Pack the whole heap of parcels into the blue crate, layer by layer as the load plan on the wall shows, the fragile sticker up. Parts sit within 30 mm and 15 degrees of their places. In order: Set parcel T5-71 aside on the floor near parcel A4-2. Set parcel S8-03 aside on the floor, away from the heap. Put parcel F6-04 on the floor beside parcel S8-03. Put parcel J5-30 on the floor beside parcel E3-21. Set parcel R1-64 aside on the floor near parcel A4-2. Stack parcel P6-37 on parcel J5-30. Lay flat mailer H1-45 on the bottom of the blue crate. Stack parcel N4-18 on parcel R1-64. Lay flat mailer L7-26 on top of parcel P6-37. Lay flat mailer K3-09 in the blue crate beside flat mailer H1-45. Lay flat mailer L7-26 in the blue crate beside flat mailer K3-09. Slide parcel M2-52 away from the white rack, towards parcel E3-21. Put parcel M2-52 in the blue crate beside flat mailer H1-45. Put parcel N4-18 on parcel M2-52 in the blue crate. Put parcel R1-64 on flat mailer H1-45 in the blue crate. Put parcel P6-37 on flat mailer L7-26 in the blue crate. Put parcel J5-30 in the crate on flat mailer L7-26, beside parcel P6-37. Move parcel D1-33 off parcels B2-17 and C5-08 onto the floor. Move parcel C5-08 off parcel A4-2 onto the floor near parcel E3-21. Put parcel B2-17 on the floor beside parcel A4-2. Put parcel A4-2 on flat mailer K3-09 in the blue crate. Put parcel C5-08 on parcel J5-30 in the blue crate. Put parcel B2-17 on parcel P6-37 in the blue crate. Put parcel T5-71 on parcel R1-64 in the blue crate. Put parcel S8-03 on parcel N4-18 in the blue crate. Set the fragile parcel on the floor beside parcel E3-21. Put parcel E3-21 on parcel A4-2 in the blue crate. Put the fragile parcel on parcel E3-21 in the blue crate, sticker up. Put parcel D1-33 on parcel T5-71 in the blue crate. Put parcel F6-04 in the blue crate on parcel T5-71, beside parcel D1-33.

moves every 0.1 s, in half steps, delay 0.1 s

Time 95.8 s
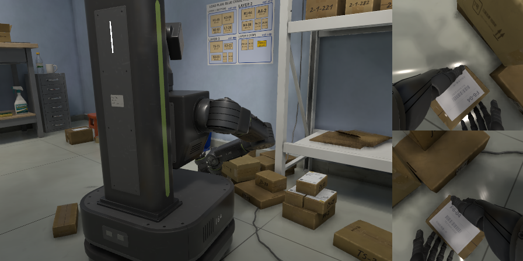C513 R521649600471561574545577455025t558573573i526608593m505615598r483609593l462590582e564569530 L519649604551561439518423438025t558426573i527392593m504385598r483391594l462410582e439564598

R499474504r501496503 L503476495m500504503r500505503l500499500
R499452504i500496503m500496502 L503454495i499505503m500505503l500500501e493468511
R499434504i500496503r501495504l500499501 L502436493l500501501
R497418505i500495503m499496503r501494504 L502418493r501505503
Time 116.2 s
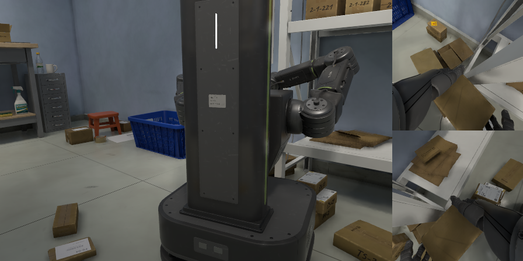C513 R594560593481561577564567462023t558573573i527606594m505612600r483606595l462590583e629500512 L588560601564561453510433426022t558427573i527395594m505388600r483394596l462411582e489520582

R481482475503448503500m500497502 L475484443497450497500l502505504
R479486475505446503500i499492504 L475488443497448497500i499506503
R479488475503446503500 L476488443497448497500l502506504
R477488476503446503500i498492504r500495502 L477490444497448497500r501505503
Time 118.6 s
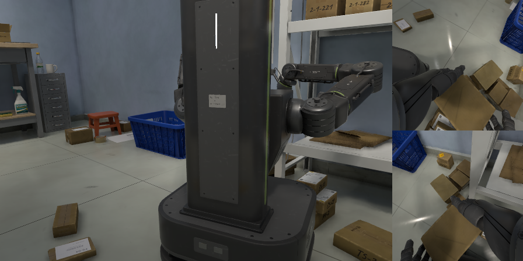C513 R576551572422562488543566561023t558573573i526605594m505612600r483606596l462589583e647513502 L567551567552561560575434503022t558427573i526395595m505388600r483395595l463411583e500476553

R489500493497498505500
Li499508503
Rm500497501
Ll502507504 B500501500
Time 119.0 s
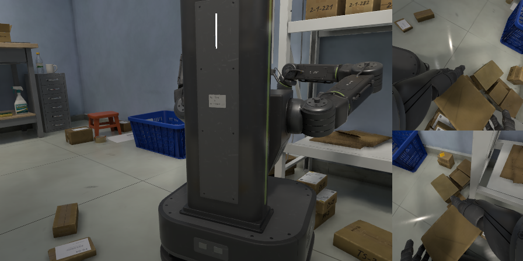C513 R576551572422561487542567561023t558573573i526605595m505612601r483605596l463589583e647514503 L567551567552561560575434504022t558427573i526395594m505388600r483395596l462411583e500476553

Rr500495502 Li499507504r501504503 B502505499
B505511497
R488500496l501495503 Lm500502502 B509518495
B512524494
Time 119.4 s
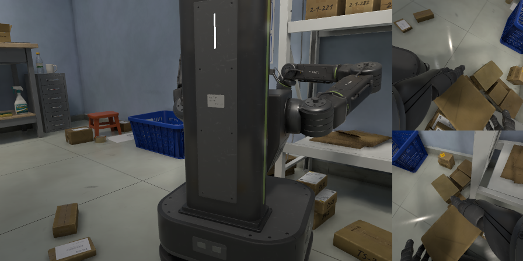C513 R576550573422561488542567561022t558573573i526605595m505612600r483605596l463589583e646514504 L566551568552561560575434503022t558427573i526395594m505388600r483394596l462411583e499476555

Li499508505 B514530492
B517536491
Rr501496503 B520542489
B522547488
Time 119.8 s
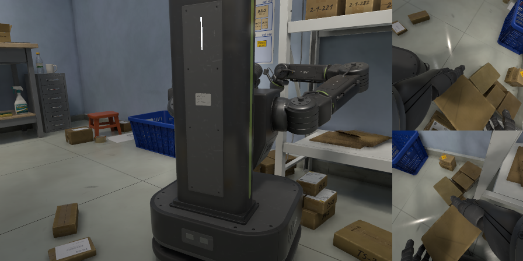C513 R570550583422561489544567560022t558573573i526605595m505612600r483605595l462589583e638514512 L561551578553561559575434502023t558427573i526395594m505388600r483394596l462411583e493476567

B524552487
Ri499491505 Lm500502501 B527556486
Lr501505502 B529560485
B530562484
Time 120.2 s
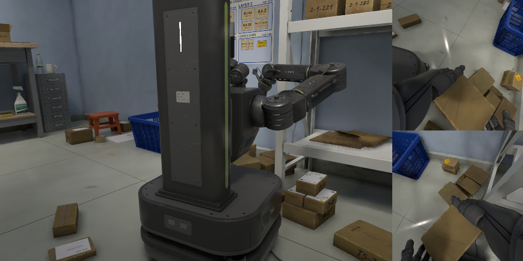C513 R560550601421561492546567558023t558573573i526605594m505612600r483606596l462589583e626514527 L551551596555561557575433499022t558427573i526395594m505388600r483394596l462411583e482476587

B531564483
B532566483
Rm501498502 B532568483
B533568483
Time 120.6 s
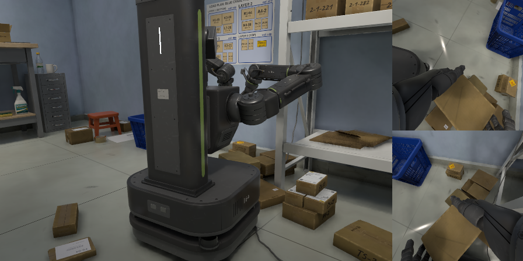C513 R549550623421561496549567556023t558573573i526605594m505612600r483606596l462589583e611514546 L539551619558561554575434495022t558427573i526395594m505388600r483395595l462411583e471476613

Rl502495502 B533568483
Rm500497501 B532567483
B531565483
Rl501495503 Lr500504503l502507503 B530563484
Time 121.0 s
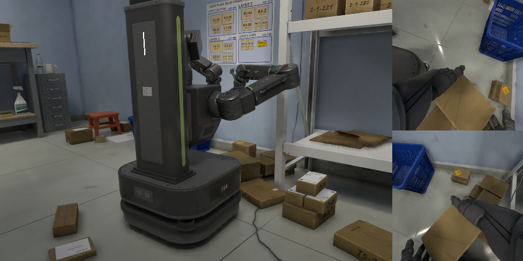C513 R538551648421561500552567554023t558573573i527605594m505613600r483606596l463589582e597514568 L528551644561561551574433492022t558427573i526395594m505388600r483395595l462411583e459476642

Lm500502501 B529560485
B527557485
Li499508505 B525553486
Ri498490506r500495502 B523548487
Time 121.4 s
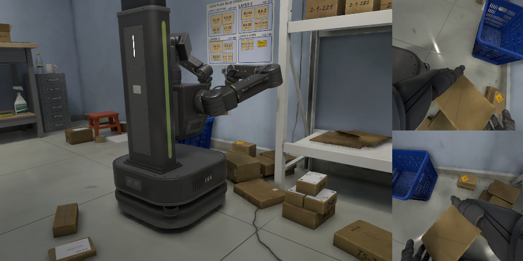C513 R530550670421561503554567551023t558573573i527605594m505612600r483606596l463589582e584514588 L520551667563561548574433488022t558427573i526395594m505388600r483395596l462411583e451476668

B521543489
Lr501504502l502506504 B518538490
Rm500497502 B515532492
B512526494
